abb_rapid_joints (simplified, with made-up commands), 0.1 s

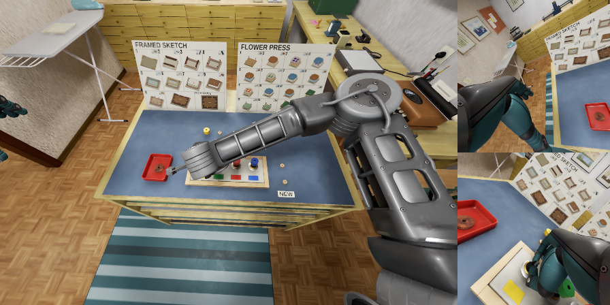R joints 104 26 -112 111 -121 79 -73, 521 -51 912, 0 0 -100, 97 -26 0, 1, tips 18 34 106, 19 57 108, 7 44 64, -10 42 57. L joints 99 53 -61 98 75 -98 40, 560 272 1213, 0 0 -100, -100 0 0, 96, tips 15 12 123, 21 -106 124, 4 -106 125, -13 -107 122. Torso joints 521. Base. Head -24 58. Camera 223 -28 1431, 49 -22 -85, -41 -91 0
T_ROB_R: MoveAbsJ [103.9,26.1,-111.6,111.3,-121.0,79.1,-73.4], v10, fine, tool0;
T_ROB_R: g_MoveTo 1.4;
T_ROB_R: Set_thumb [17.7,34.2,106.0];
T_ROB_R: Set_index [18.7,56.7,107.8];
T_ROB_R: Set_middle [6.8,44.4,64.4];
T_ROB_R: Set_ring [-9.8,42.3,57.3];
T_ROB_L: MoveAbsJ [99.2,52.8,-61.4,98.4,74.6,-97.9,40.4], v10, fine, tool0;
T_ROB_L: g_MoveTo 96.0;
T_ROB_L: Set_thumb [15.1,12.0,123.1];
T_ROB_L: Set_index [21.1,-105.7,124.2];
T_ROB_L: Set_middle [4.0,-106.2,125.3];
T_ROB_L: Set_ring [-12.5,-106.9,121.5];
Set_torso [520.8];
Set_base [0.0,0.0,0.0];
Set_head [-24.1,57.9];

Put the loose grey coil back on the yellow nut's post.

T_ROB_R: MoveAbsJ [104.0,26.1,-111.5,111.2,-120.8,79.2,-73.6], v10, fine, tool0;
T_ROB_R: g_MoveTo 2.6;
T_ROB_R: Set_thumb [17.8,32.2,106.0];
T_ROB_R: Set_index [18.7,58.7,107.8];
T_ROB_R: Set_middle [6.8,44.4,64.3];
T_ROB_R: Set_ring [-9.7,41.9,57.5];
Set_base [-0.1,0.1,0.0];
